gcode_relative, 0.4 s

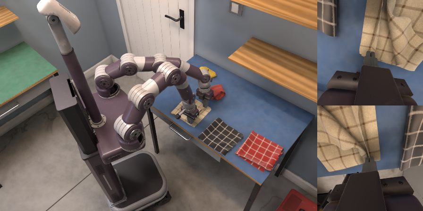R 440 -90 789, 7 -1 -100, 41 -91 4, 2. L 579 -23 789, 1 -14 -99, -44 89 -13, 1. Base. Camera -21 -922 2066, 20 62 -76, 91 -41 -9

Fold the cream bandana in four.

T1 G91 G1 X0.8 Y0.5 Z0.5 A0.0 B0.0 C0.0 S16.7
T2 G91 G1 X0.7 Y-0.3 Z0.4 A0.0 B0.0 C0.0 S8.3
